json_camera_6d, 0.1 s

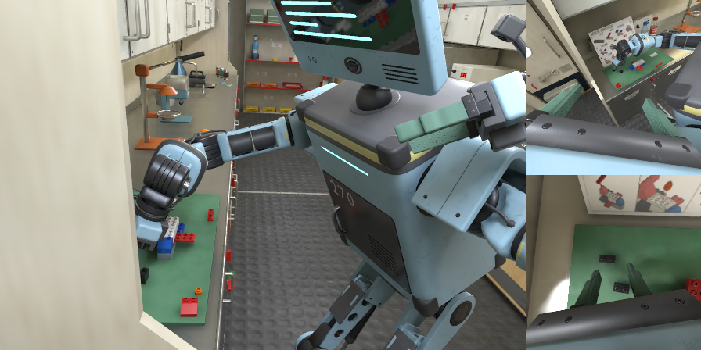R -285 182 781, -46 86 21, -33 -38 86, 45. L 194 -46 483, -84 31 45, 48 5 87, 110. Base. Camera 551, 5 -92 -39
{"right": {"position": [-0.285, 0.182, 0.781], "rotation": [-0.821, -0.331, -0.465, -0.333, -0.384, 0.861], "gripper": 0.045}, "left": {"position": [0.194, -0.046, 0.483], "rotation": [-0.247, -0.949, 0.194, 0.483, 0.053, 0.874], "gripper": 0.110}, "base": [0.000, 0.000, 0.000]}

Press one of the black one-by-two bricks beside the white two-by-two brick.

{"right": {"position": [-0.291, 0.189, 0.772], "rotation": [-0.856, -0.382, -0.347, -0.190, -0.392, 0.900], "gripper": 0.045}, "left": {"position": [0.194, -0.046, 0.483], "rotation": [-0.246, -0.950, 0.194, 0.484, 0.053, 0.874], "gripper": 0.110}, "base": [0.000, 0.000, 0.000]}
